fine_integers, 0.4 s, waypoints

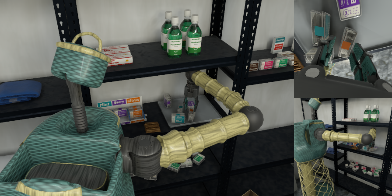R 768 -410 91, 0 0 -100, -23 -97 0, 49. Base. Camera -702 -350 1046, 85 12 -52, 13 -99 -3
76837,-41034,9077,-31190,3623,71,4860,0,0,0

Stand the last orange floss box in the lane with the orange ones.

76990,-42224,9077,-31284,3576,28,4860,3,0,-6
